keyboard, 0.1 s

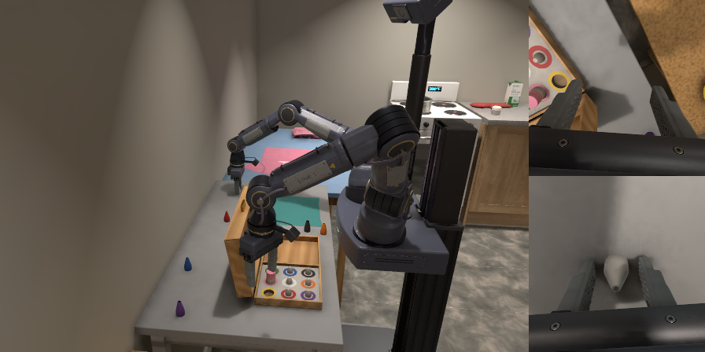R -120 765 1678, 0 100 0, -11 0 -99, 44. L -4 602 814, 0 100 -1, -65 0 -76, 70. Base. Camera 783, 0 38 92, 100 0 0

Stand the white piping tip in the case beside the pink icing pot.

-
